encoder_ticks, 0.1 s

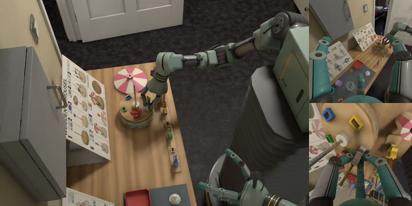R joints 22 26 -11 94 72 -105 -107, 544 -271 102, 35 23 -91, -86 46 -22, 10, tips 0 -22 150, 8 4 147, -7 4 147. L joints 10 40 27 138 -118 89 -105, 424 251 451, 67 -70 -25, -61 -71 34, 142, tips 0 82 147, 71 -41 147, -71 -41 147. Torso joints 454. Base. Camera 649 609 1406, -8 -56 -82, -99 17 -2
2299,2342,1923,3122,2867,850,832,10,0,-22,150,8,4,147,-7,4,147,2165,2508,2353,3617,704,3055,857,142,0,82,147,71,-41,147,-71,-41,147,454,0,0,2048

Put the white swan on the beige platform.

2297,2305,1913,3148,2783,836,978,0,0,-12,147,7,-2,145,-4,-4,143,2165,2508,2353,3617,705,3055,857,142,0,82,147,71,-41,147,-71,-41,147,454,0,0,2048
